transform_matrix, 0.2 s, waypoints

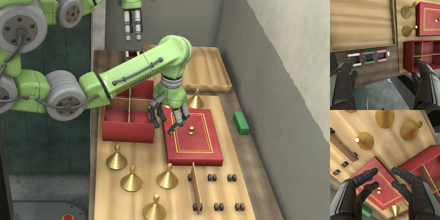R 457 -54 912, 3 3 -100, -79 62 -1, 29, tips 18 -23 146, 18 22 147, -18 23 147, -18 -23 146. L 378 396 959, 14 -28 -95, -12 -96 27, 126, tips 18 74 147, 18 -74 147, -18 -74 147, -18 74 147. Base. Camera 262 -1077 1762, 14 78 -61, 99 -9 11
right matrix: -0.617 -0.786 0.031 0.457 -0.786 0.618 0.026 -0.054 -0.040 -0.008 -0.999 0.912; gripper: 0.029; thumb: 0.018 -0.023 0.146; index: 0.018 0.022 0.147; middle: -0.018 0.023 0.147; ring: -0.018 -0.023 0.146
left matrix: 0.982 -0.120 0.144 0.378 -0.075 -0.956 -0.285 0.396 0.172 0.269 -0.948 0.959; gripper: 0.126; thumb: 0.018 0.074 0.147; index: 0.018 -0.074 0.147; middle: -0.018 -0.074 0.147; ring: -0.018 0.074 0.147
base: 0.000 0.000 0.000

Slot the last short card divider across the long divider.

right matrix: -0.479 -0.877 0.037 0.477 -0.877 0.480 0.012 -0.096 -0.029 -0.027 -0.999 0.905; thumb: 0.018 -0.022 0.147; index: 0.018 0.023 0.147; ring: -0.018 -0.022 0.147
left matrix: 0.982 -0.120 0.144 0.378 -0.075 -0.956 -0.284 0.396 0.172 0.268 -0.948 0.959
